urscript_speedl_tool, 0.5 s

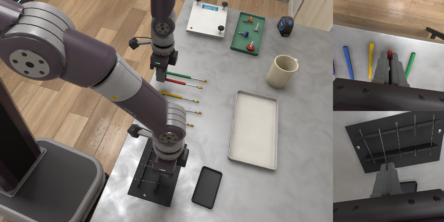R 56 701 317, 6 100 0, 28 -1 96, 2. L 39 722 663, 3 100 0, 28 -1 96, 8. Camera 762, 6 81 59, 100 -8 0

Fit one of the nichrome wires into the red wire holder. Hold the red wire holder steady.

speedl(in_tool([0.000, 0.010, -0.088, -0.13, -0.53, -0.01]), a=5) # right
rq_move(255) # right
speedl(in_tool([0.044, -0.092, -0.087, -0.03, -0.51, 0.11]), a=5) # left
rq_move(255) # left
